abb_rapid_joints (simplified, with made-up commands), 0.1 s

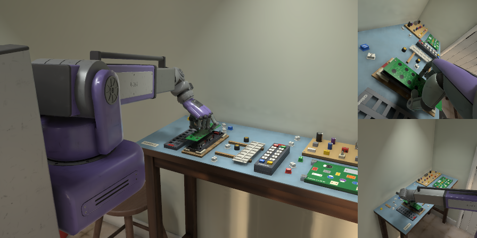R joints -17 78 184 -36 -89 111, 695 75 44, 3 0 -100, 1 -100 0, 18, tips 17 21 105, 16 77 105, 7 33 70, -7 28 64, -16 31 56. Torso joints 681. Base. Camera -411 -571 559, 78 53 -34, 55 -83 -3
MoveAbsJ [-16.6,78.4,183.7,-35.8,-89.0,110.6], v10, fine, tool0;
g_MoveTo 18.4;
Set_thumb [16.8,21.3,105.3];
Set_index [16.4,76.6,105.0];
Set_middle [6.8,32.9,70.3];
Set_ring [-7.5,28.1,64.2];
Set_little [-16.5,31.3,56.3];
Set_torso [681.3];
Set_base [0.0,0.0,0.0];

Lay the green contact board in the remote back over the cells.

MoveAbsJ [-15.8,78.0,178.7,-36.3,-88.1,110.3], v200, fine, tool0;
g_MoveTo 2.9;
Set_thumb [17.2,28.2,103.0];
Set_index [17.9,68.6,102.4];
Set_middle [6.8,33.0,70.3];
Set_ring [-7.7,28.1,63.1];
Set_little [-15.9,31.4,56.7];
Set_base [0.0,0.1,0.0];
